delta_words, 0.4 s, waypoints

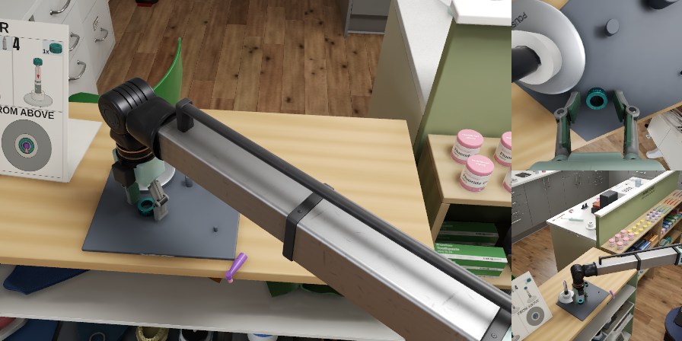R -188 738 665, 0 100 0, 81 0 -58, 55. Camera 762, 1 70 72, 100 -2 0

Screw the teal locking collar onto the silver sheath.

R right 0 close 25
